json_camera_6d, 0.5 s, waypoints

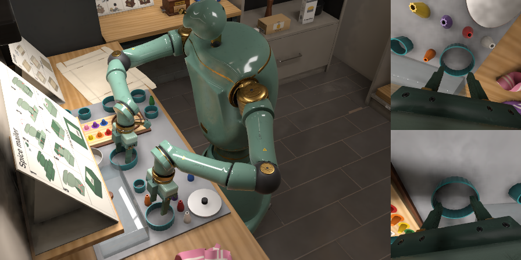R -277 94 1448, -16 81 57, 60 54 -59, 64. L -119 242 1221, -16 81 57, 59 54 -60, 54. Base. Camera 1084, 0 -74 -67
{"right": {"position": [-0.277, 0.094, 1.448], "rotation": [0.787, -0.241, 0.568, 0.595, 0.541, -0.594], "gripper": 0.064}, "left": {"position": [-0.119, 0.242, 1.221], "rotation": [0.791, -0.244, 0.562, 0.592, 0.540, -0.598], "gripper": 0.054}, "base": [0.000, 0.000, 0.000]}

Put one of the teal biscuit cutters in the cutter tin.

{"right": {"position": [-0.277, 0.102, 1.455], "rotation": [0.788, -0.247, 0.564, 0.596, 0.540, -0.594], "gripper": 0.081}, "left": {"position": [-0.118, 0.254, 1.233], "rotation": [0.791, -0.239, 0.563, 0.590, 0.542, -0.599], "gripper": 0.054}, "base": [0.000, 0.000, 0.000]}
